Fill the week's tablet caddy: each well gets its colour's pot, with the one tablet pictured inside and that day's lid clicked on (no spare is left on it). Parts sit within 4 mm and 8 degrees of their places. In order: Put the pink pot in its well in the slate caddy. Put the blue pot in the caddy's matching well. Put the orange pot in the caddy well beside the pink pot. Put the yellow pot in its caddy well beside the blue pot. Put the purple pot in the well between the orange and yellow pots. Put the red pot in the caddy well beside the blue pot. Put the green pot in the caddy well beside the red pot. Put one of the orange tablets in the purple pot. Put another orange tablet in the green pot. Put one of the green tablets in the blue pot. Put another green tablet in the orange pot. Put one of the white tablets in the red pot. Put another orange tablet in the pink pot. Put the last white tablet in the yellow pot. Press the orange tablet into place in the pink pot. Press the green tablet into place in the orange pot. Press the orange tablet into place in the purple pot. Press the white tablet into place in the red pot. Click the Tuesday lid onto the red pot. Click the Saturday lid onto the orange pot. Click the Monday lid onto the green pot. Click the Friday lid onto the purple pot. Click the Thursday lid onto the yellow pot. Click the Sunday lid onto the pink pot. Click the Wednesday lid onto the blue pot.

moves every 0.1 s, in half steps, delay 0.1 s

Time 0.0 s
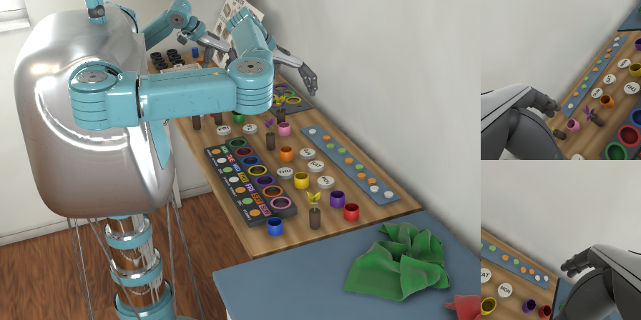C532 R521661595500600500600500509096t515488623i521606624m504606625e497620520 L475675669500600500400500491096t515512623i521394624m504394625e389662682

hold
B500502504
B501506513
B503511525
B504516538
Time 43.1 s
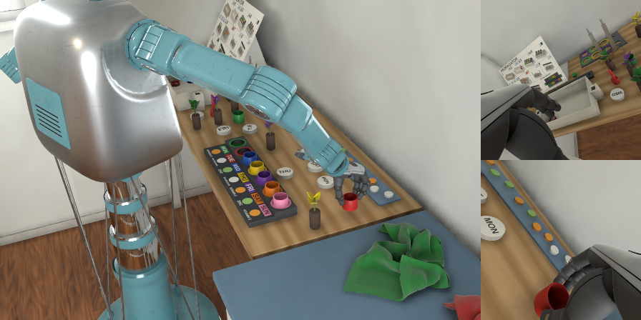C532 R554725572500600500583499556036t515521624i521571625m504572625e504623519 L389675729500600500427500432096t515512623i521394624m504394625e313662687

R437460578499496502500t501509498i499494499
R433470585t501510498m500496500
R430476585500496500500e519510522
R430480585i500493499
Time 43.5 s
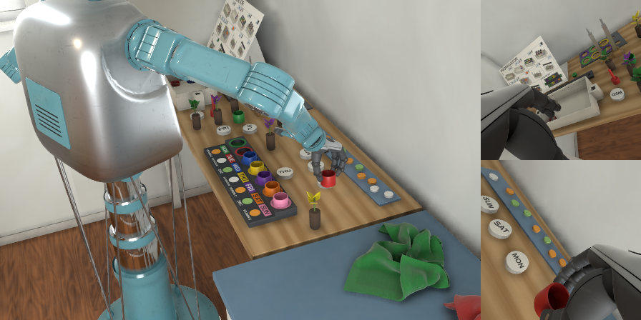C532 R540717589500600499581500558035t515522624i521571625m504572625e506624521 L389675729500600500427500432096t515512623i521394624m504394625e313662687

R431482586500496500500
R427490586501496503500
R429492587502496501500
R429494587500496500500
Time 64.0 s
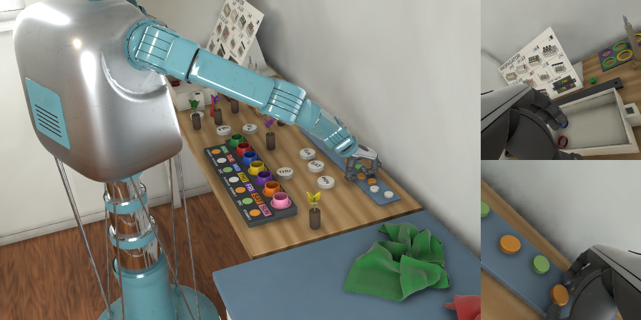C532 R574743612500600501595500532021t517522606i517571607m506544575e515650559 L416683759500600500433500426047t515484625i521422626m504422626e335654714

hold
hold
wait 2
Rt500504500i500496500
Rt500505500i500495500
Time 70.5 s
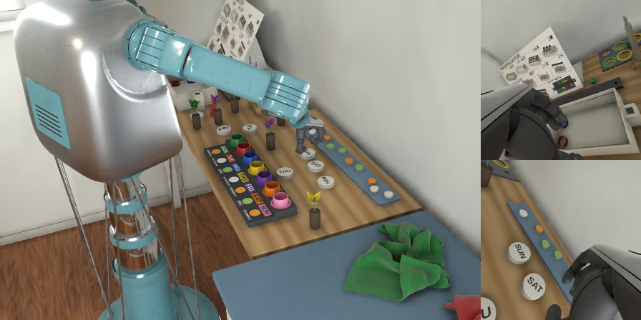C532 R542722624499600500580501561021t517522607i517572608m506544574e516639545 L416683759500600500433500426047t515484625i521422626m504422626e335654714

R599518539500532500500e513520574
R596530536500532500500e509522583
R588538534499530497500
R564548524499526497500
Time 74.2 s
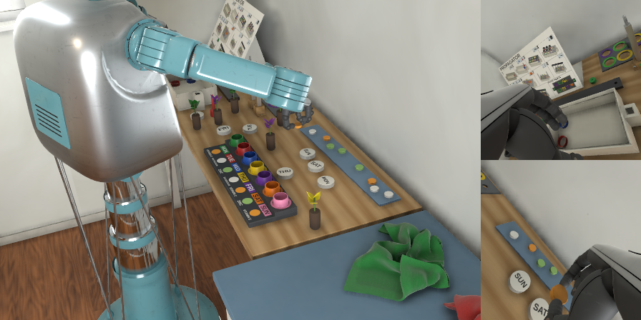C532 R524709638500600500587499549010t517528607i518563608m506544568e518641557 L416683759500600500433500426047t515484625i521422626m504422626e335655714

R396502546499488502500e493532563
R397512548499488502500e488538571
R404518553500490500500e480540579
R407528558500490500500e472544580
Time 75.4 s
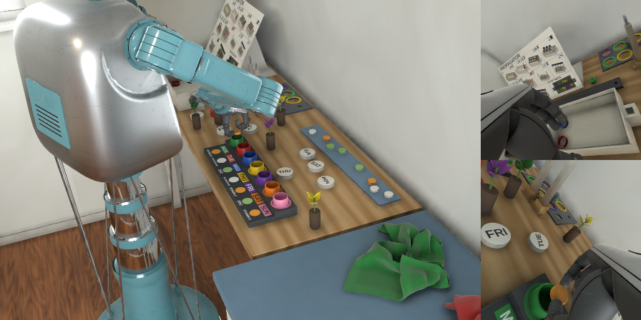C532 R483729668500600500576500565010t517528607i518563608m506544568e503661592 L416683759500600500433500426047t515484625i521422626m504422626e335654714

hold
R502508501
R500514500
R500514500
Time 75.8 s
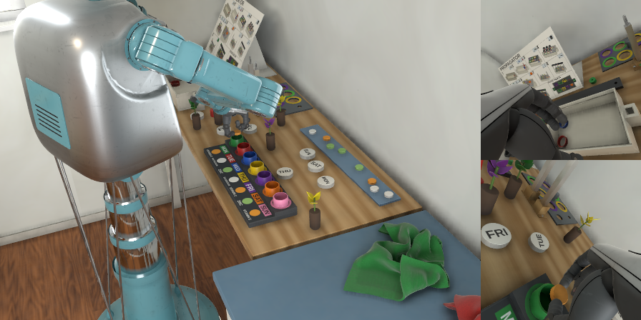C532 R483730668500600500576500565010t517528607i518563608m506544568e502662592 L416683759500600500433500426047t515484625i521422626m504422626e335654714

R500510500t500501500
Ri500499500
R500502500t500499500i500501500
R500502500t500498500i500502500
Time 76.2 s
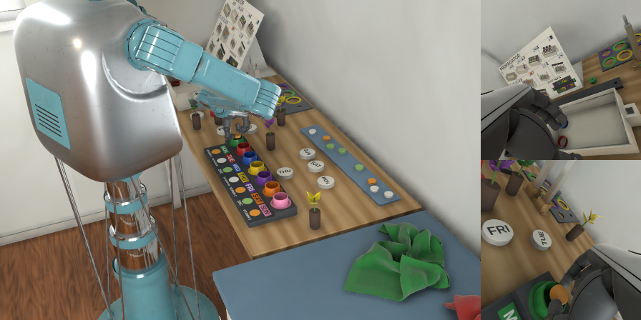C532 R483732668500600500576500565010t518528607i518564608m506544568e502662592 L416683759500600500433500426047t515484625i521422626m504422626e335654714

Rt500497500i500502500
Rt500497500i500503500
R501496498t499497500i499505500m500500501
R501474498i499504499m500500503e512486501
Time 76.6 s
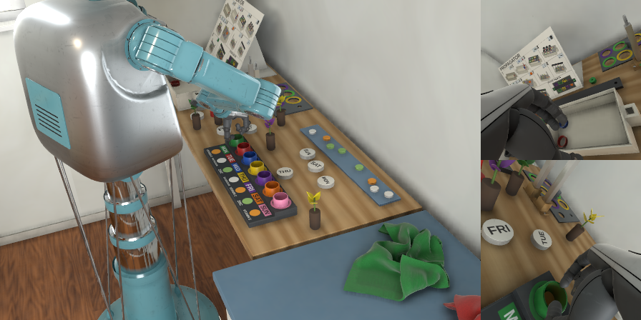C532 R483732668500600500576500565015t517525607i517567609m506544568e502662592 L416683759500600500433500426047t515484625i521422626m504422626e335654714

R506448499500498500500m500500504e522474500
R521430497t500500499m500500504e532464493
R541422497500496500500t500498499i500502500m500500503e540456481
R563428492500496500500e543450469
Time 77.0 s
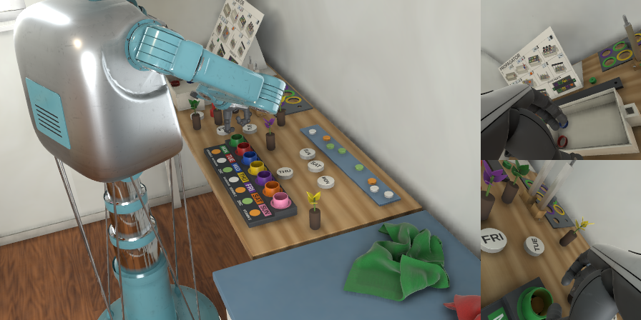C532 R486720668500600500575500566018t517524607i517570608m506544573e508655590 L416683759500600500433500426047t515484625i521422626m504422626e335655714

R580442489500496500500i500502500e540450459
R593456488e536454454
R600468488500496500500e529458454
R603482488
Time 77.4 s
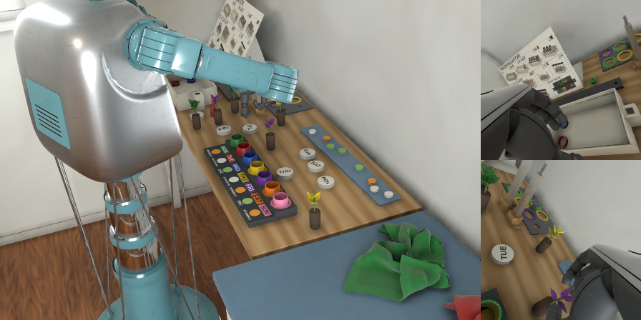C532 R504709665500600500573500568021t517522606i517572608m506544574e516645581 L416683759500600500433500426047t515484625i521422626m504422626e335654714

R604492486500496500500
R604502486500496500500
R604508486500496500500
R602520485500496500500
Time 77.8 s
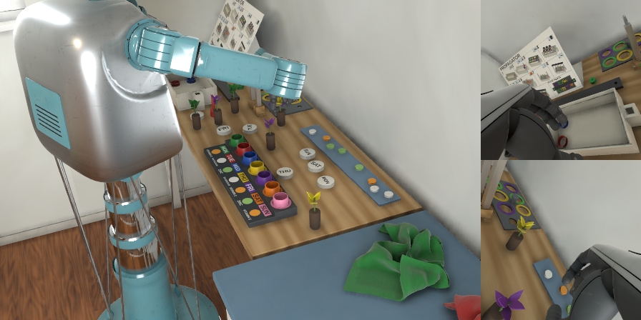C532 R526708662500600500571500571021t517522606i517572608m506544574e519641574 L416683759500600500433500426047t515484625i521422626m504422626e335654714

R598530487500496500500e502494497
R594544487500496500500e500500510
R587554489501496498500
R572570491501496498500
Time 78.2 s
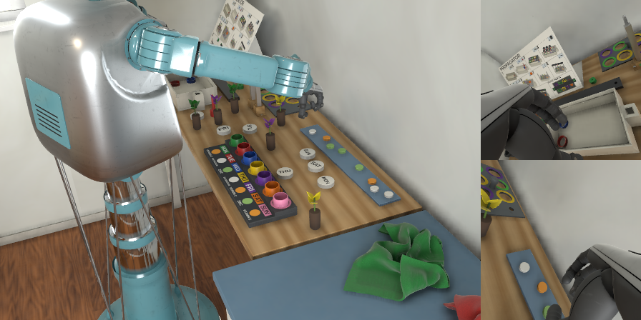C532 R547715659499600500568501573021t517522606i517572608m506544574e519641575 L416683759500600500433500426047t515484625i521422626m504422626e335654714

R556580492
R534578496500498500500
R516564498
R503538499501498498500
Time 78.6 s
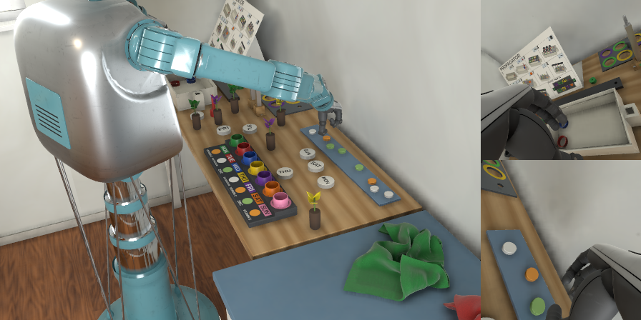C532 R557731658499600500567501574021t517522606i517572608m506544574e514648583 L416683759500600500433500426047t515484625i521422626m504422626e335654714

hold
R500500500
R500500500
R500504500
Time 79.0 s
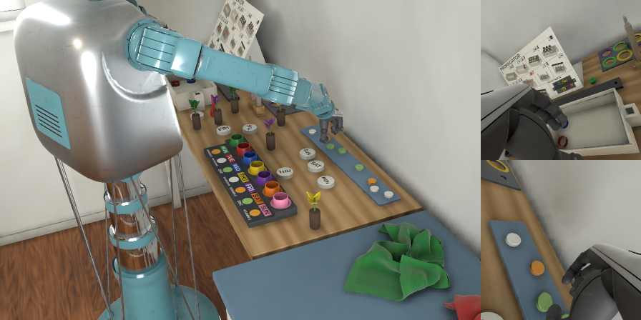C532 R557734658500600501566500575021t517522606i517572608m506544574e514649583 L416683759500600500433500426047t515484625i521422626m504422626e335654714

R500518500
R500534500
R500538500
R500532500t500503500i500497500
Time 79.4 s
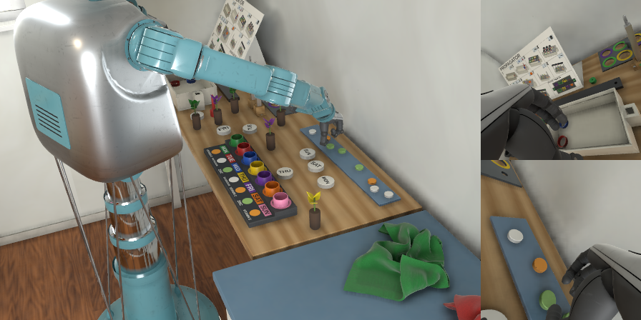C532 R557739658500600500566500575021t517522606i517572608m506544574e511653587 L416683759500600500433500426047t515484625i521422626m504422626e335654714

R500522500t500505500i500495500
R500514500
Ri501495500
Rt501502500i501495500
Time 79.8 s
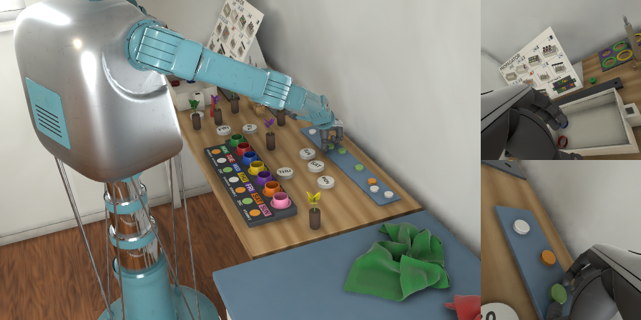C532 R557743658500600501566500575014t517526606i517568608m506544574e509655589 L416683759500600500433500426047t515484625i521422626m504422626e335654714

Ri501495500
Rt500502500i500495500
Rt500499500i500499500
Rt500501500i500499499m500500499
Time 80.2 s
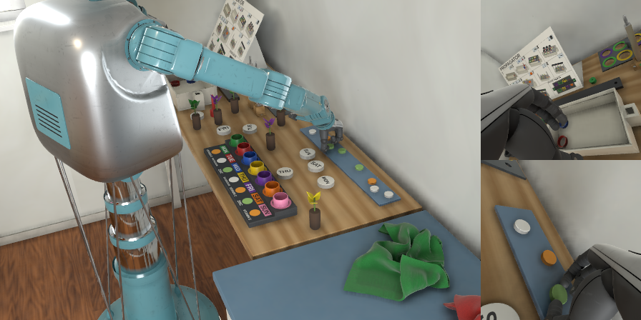C532 R557743658500600501566500575011t517527606i518563608m506544574e509655589 L416683759500600500433500426047t515484625i521422626m504422626e335654714

Rt500501499m500500497
R500496500t500503499i500497499
R498476499m500500497
R491452499m500500497e530466463
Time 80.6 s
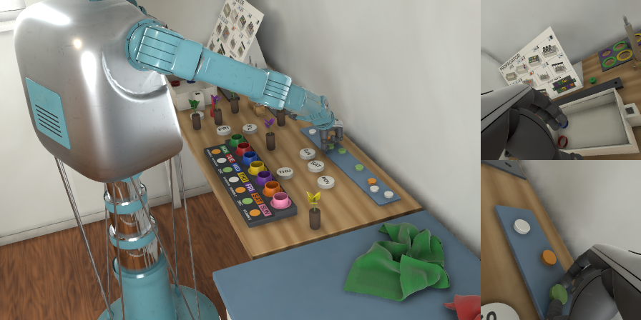C532 R557742658500600500566500575010t517528606i518563608m506544571e510654587 L416683759500600500433500426047t515484625i521422626m504422626e335654714

R470438491
R446436483499500502500
R426444477
R412454474
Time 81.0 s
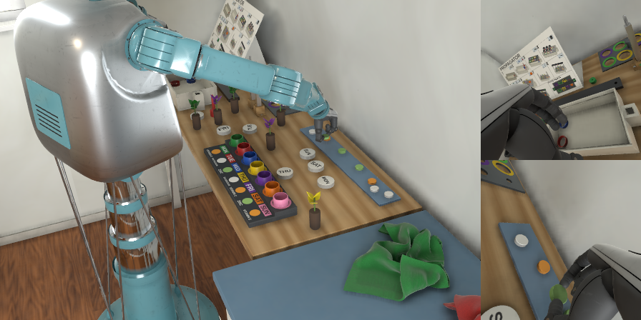C532 R550729656500600500566500575010t517529606i518563608m506544569e516646573 L416683759500600500433500426047t515484625i521422626m504422626e335654714

R401468471
R398478472
R397486471e496504463
R397492471e495506472
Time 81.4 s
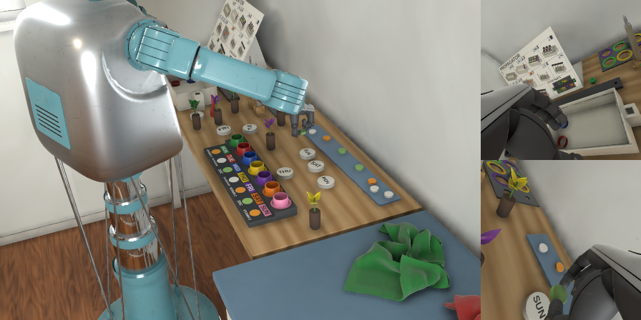C532 R526722649500600500567500575010t517529606i518563608m506544569e516647562 L416683759500600500433500426047t515484625i521422626m504422626e335654714

R396500468e490514479
R398506469e489522485
R399514470e484530492
R404522474e481536496
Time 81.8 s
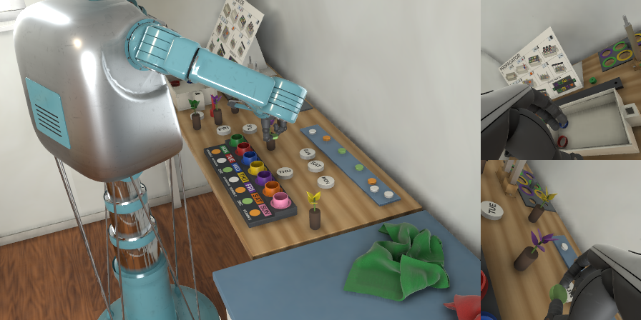C532 R507723643500600500567500575010t517529606i518563608m506544569e514651559 L416683759500600500433500426047t515484625i521422626m504422626e335654714

R425530478e480534501
R451534486e483528503
R477522494e491516503
hold
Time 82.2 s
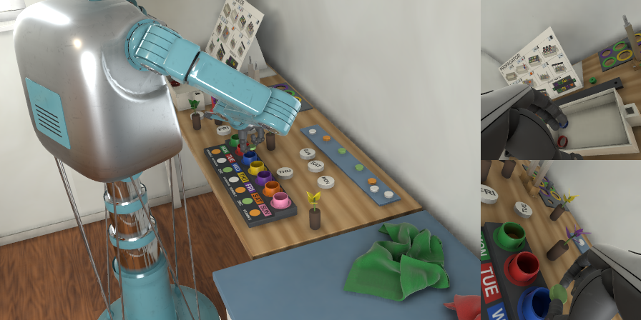C532 R493729639500600500566500575010t517529606i518563608m506544569e510657559 L416683759500600500433500426047t515484625i521422626m504422626e335654714

R500502500
hold
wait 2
R500508500
R500514500
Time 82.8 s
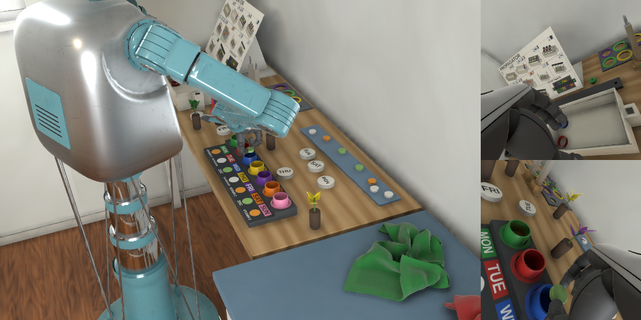C532 R493730639499600500566500575010t517529606i518563608m506544569e510657559 L416683759500600500433500426047t515484625i521422626m504422626e335654714

R498514499
R500510500t500500499
R500506500t500501500i500499500
Rt500499500i500501500
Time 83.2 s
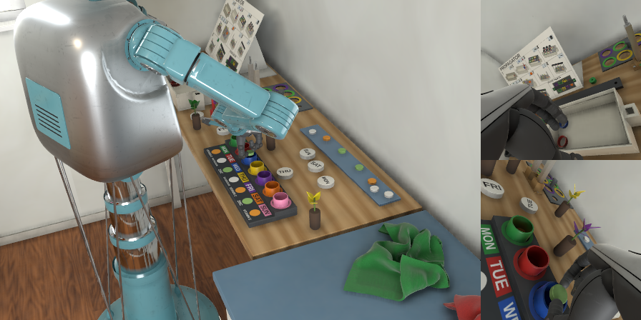C532 R493732639499600500566500575010t517528606i518563608m506544569e509658559 L416683759500600500433500426047t515484625i521422626m504422626e335654714

Rt500499500i500502500
Rt500497500i500502500
Rt500497501i500503500
R501498498t499496500i499505500m500500501
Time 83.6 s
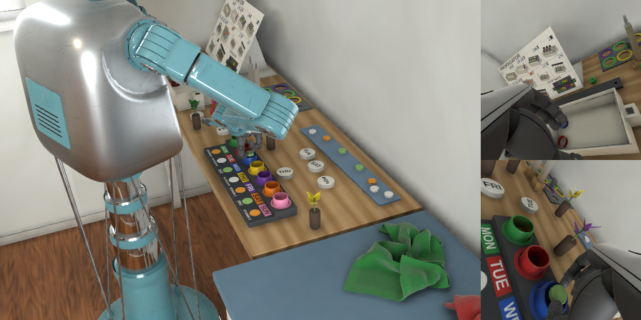C532 R493732639499600500566500575014t517526607i518566608m506544569e509658559 L416683759500600500433500426047t515484625i521422626m504422626e335654714

R506480499500502500500t499498500m500500503
R514460497500504500500i500502499m500500504
R541456494500508500500m500500504
R568464488500512500500t500498500i500502500
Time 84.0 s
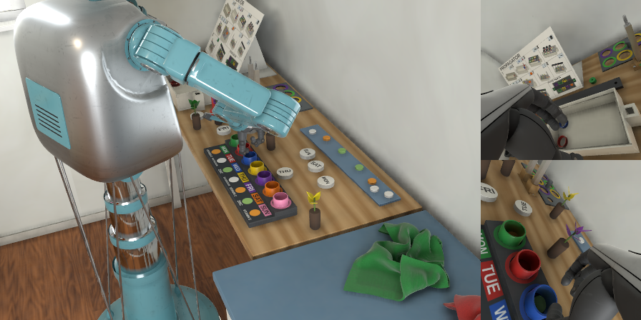C532 R497726638499600500569500573018t516524607i517569608m506543572e511655557 L416683759500600500433500426047t515484625i521422626m504422626e335654714

R592474483500516500500i499503500m500500502e518458474
R603482481500518500500e515458474
R606488480500518500500e511466476
R608494479500518500500e508472481
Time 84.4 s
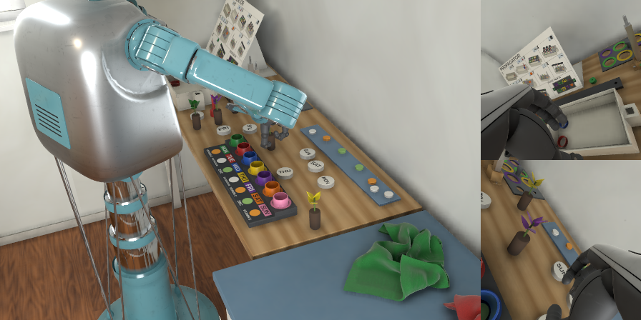C532 R518721634499600500577501563021t517522607i517572608m506543574e514646551 L416683759500600500433500426047t515484625i521422626m504422626e335654714

R608498479500520500500e508476488
R608500479500520500500
R607506481499518497500
R607508481499518497500
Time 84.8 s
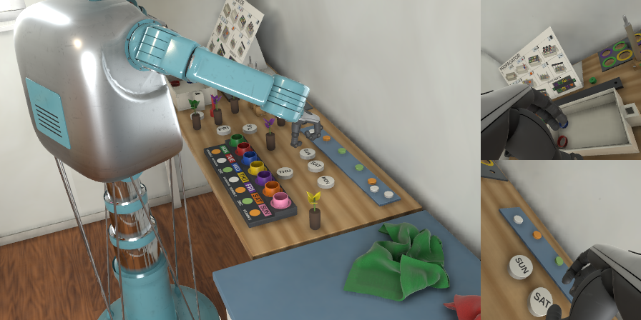C532 R541722630499600500585501552021t517522607i517572608m506543574e516643550 L416683759500600500433500426047t515484625i521422626m504422626e335654714

R606514480500518500500
R606518480500518500500
R603528481501518498500
R594536482501518498500
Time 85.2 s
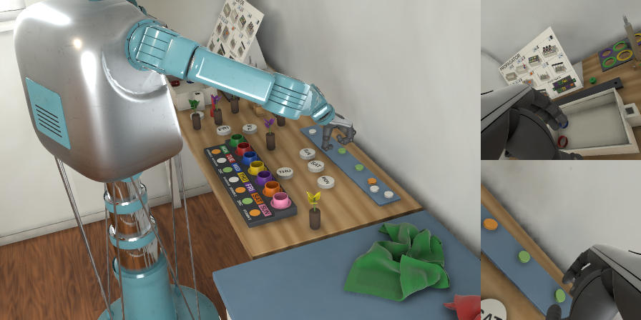C532 R564726625499600500592501540021t517522607i517572608m506543574e516644555 L416683759500600500433500426047t515484625i521422626m504422626e335654714

R569544487498516499500
R542544492498512499500e496522545
R518530495e496512527
R506510499501502498500
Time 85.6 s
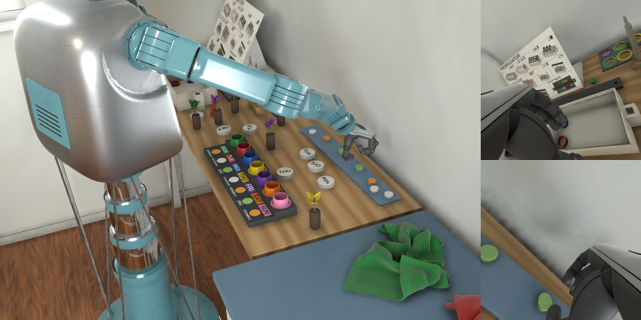C532 R574734623499600500595501532021t517522607i517572608m506543574e516648563 L416683759500600500433500426047t515484625i521422626m504422626e335654714

R500502500
hold
hold
hold
hold
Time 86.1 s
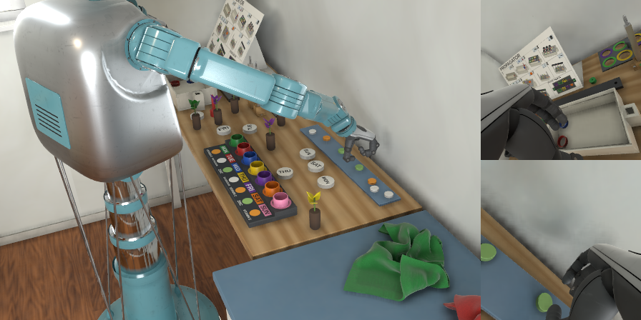C532 R574734623500600500595500532021t517522607i517572608m506543574e516648564 L416683759500600500433500426047t515484625i521422626m504422626e335654714

hold
R500502500
hold
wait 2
R499518502
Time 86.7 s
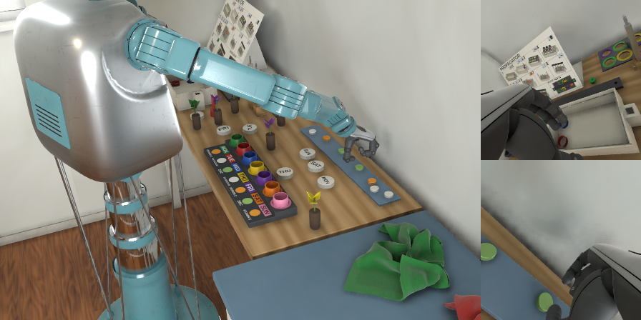C532 R574734623500600500595500532021t517522607i517572608m506543574e516648564 L416683759500600500433500426047t515484625i521422626m504422626e335654714

R499534502
R500538500
R500530500t500503500i500497500
R500522500t501505500i501495500
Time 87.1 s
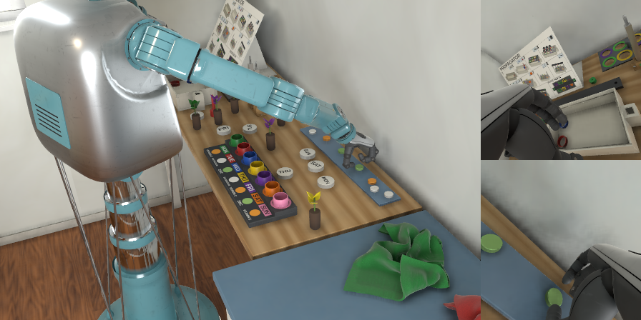C532 R574741623499600500595500532020t517522607i517572608m506543574e514652568 L416683759500600500433500426047t515484625i521422626m504422626e335654714

R500512500i501495500
R500506500i501495500
Ri500495500
Rt500501500i500495500
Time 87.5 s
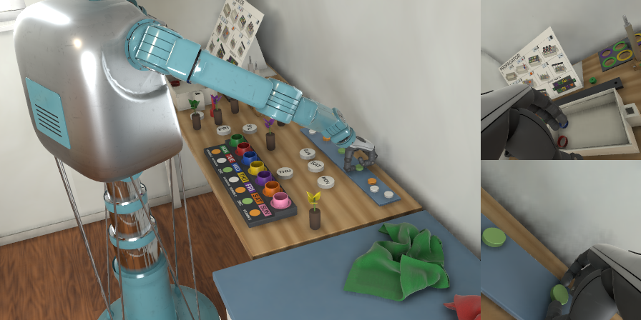C532 R574743624500600500595500532013t518527607i518566608m506543574e513653569 L416683759500600500433500426047t515484625i521422626m504422626e335654714

Rt500502500i500495500
Rt500503500i501495500
Rt500500499i500499499
Rt500501499i500498499m500500498
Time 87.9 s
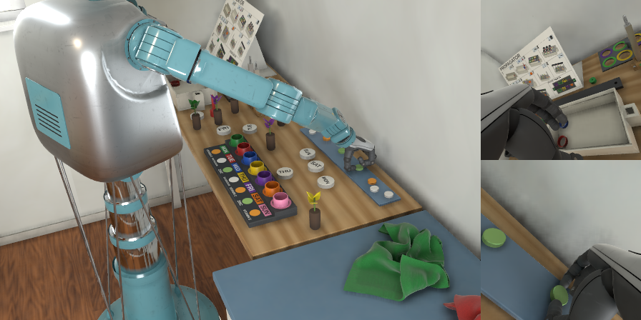C532 R574743624500600500595500532011t517528607i518563608m506543574e513653569 L416683759500600500433500426047t515484625i521422626m504422626e335654714

R498498499t500502499i500497499m500500497
R497474498500496500500t500503499m500500497
R491448496500492500500m500500497
R469434486500486500500m500500497
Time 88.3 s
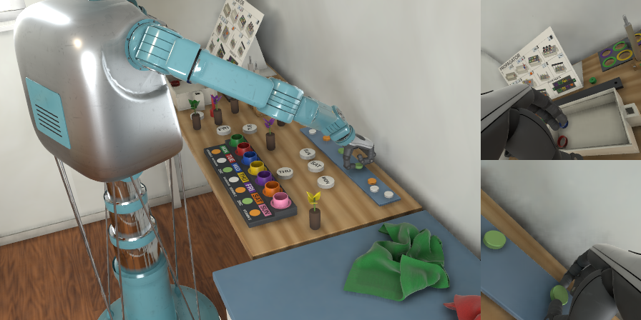C532 R573738623500600500594500534010t517528607i518563609m506544571e515650564 L416683759500600500433500426047t515484625i521422626m504422626e335654714

R442434475500480500500i501496498
R421446463500476500500e503452407
R407458459499474502500e495452412
R401470457499472502500
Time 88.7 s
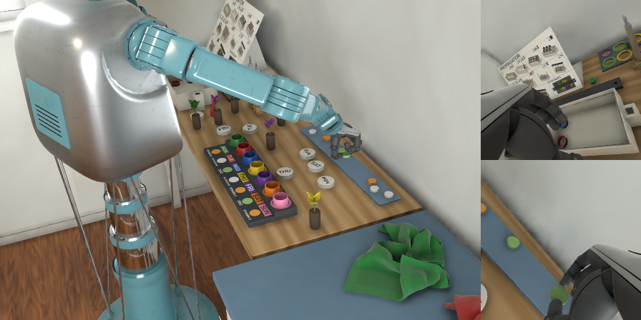C532 R558725616501600500587500549010t518528607i518563608m506544569e515640545 L416683759500600500433500426047t515484625i521422626m504422626e335654714

R398480455501474503500
R395488455501474503500
R395492455499474502500
R395498455500474500500
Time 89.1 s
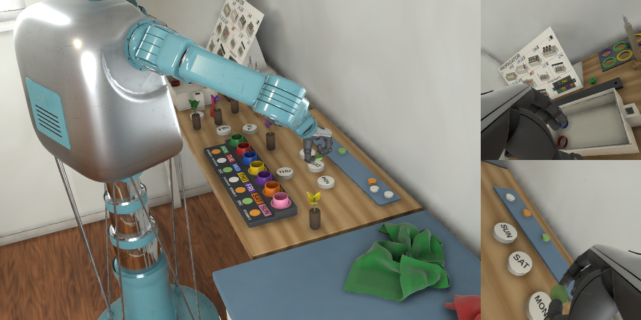C532 R536722607500600500576500565010t518528607i518563608m506544569e510634530 L416683759500600500433500426047t515484625i521422626m504422626e335654714

R398506455502474501500
R399514456501474503500
R403522458499474502500
R423530467499478502500
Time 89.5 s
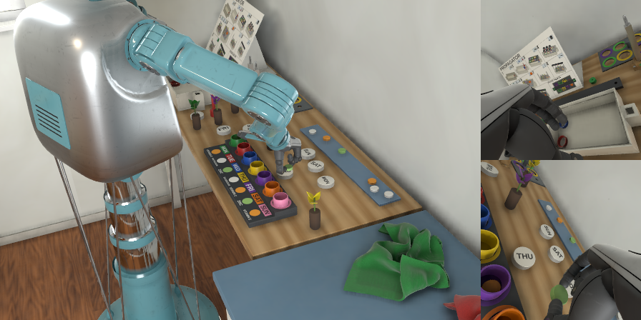C532 R514724598500600500562500579010t518528607i518563608m506544569e505630522 L416683759500600500433500426047t515484625i521422626m504422626e335654714

R450534478499484502500
R476526489
R492510497
hold
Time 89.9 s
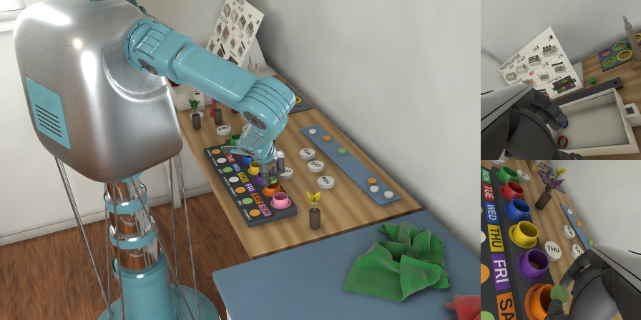C532 R507729595500600500556500583010t518528607i518563608m506544569e505632521 L416683759500600500433500426047t515484625i521422626m504422626e335654714

hold
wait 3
R503500499
hold
hold
